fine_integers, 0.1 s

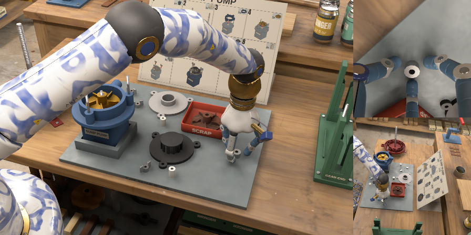R 520 -366 828, 1 -1 -100, -35 94 -1, 36, tips 0 -26 147, 23 13 147, -23 13 147. Base. Camera -247 -452 1530, 75 24 -62, 31 -95 1
51966,-36559,82771,-5530,30871,-118,3631,0,-2607,14705,2288,1296,14694,-2262,1304,14651,0,0,0

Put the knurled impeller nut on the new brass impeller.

51995,-36559,82758,-5531,30869,-116,3340,0,-2260,14705,1991,1151,14692,-2018,1155,14649,-1,-1,0
